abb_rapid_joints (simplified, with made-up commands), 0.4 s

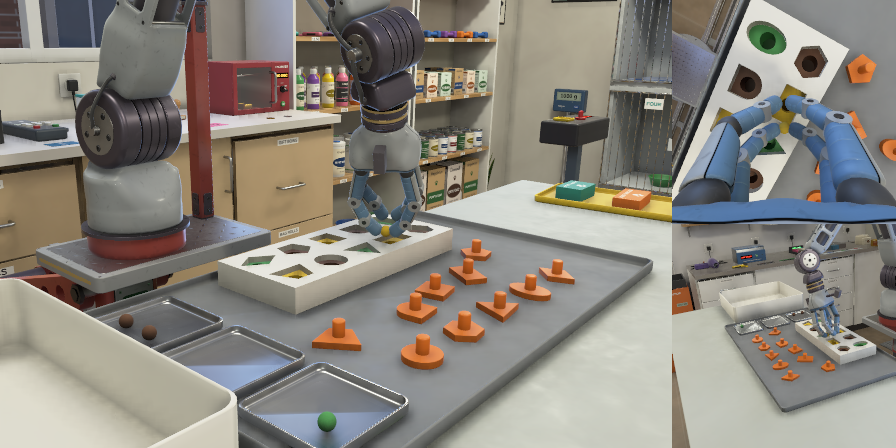R joints -8 20 117 24 52 -37, 722 140 73, -16 30 -94, 87 48 0, 3, tips 18 -9 147, 18 9 147, -18 12 147, -18 -12 147. Torso joints 356. Base. Camera 1270 -583 318, -64 72 -27, 74 67 1
MoveAbsJ [-8.0,20.2,117.3,23.7,52.2,-37.3], v10, fine, tool0;
g_MoveTo 2.6;
Set_thumb [18.4,-9.1,147.0];
Set_index [18.4,9.4,146.5];
Set_middle [-18.4,12.4,147.4];
Set_ring [-18.4,-12.2,147.3];
Set_torso [355.7];
Set_base [0.0,0.0,0.0];

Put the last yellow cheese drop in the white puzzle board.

MoveAbsJ [-11.2,20.8,118.2,25.5,50.0,-35.9], v80, fine, tool0;
Set_thumb [18.4,-9.6,146.8];
Set_index [18.4,9.4,146.6];
Set_middle [-18.4,-5.2,139.9];
Set_ring [-18.4,4.3,140.3];
Set_base [0.0,0.1,0.0];
